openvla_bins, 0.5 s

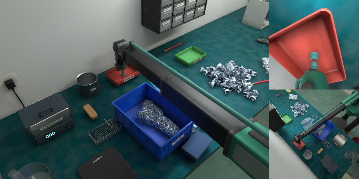R -66 -83 1246, 4 73 68, 46 59 -66, 0. Camera 798, -4 -73 -68

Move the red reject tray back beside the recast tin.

128 134 133 128 128 128 0
